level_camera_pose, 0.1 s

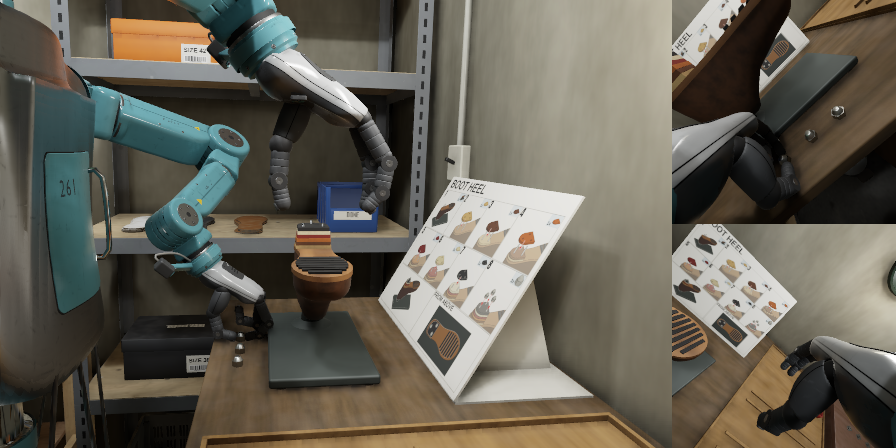R -9 47 484, 0 100 0, 99 0 14, 69, tips 15 5 124, 21 89 126, 4 89 125. L -149 319 775, 0 100 0, -99 0 -14, 4, tips 18 -33 106, 18 -60 107, 6 -44 65. Base. Camera 314, 0 15 99, 100 -2 0
R498512371500600500599500514069t500500500i500500500m500500500 L463580444500600500401500486004t500500500i500500500m500500500 B500500500

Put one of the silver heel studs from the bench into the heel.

Rt501500500m500499500 L463578444500600500401500486002t500498499i500503499m500499499
